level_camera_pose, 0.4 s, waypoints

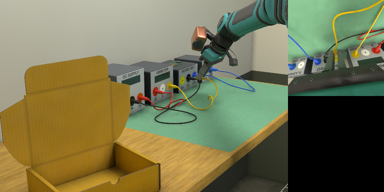R 205 409 1650, -43 85 30, -58 0 -81, 10. Base. Camera 1340, -1 28 96, 100 2 0
R551602662457585530442500419010 B500500500

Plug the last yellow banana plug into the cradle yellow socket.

R544608672457585531441500419000
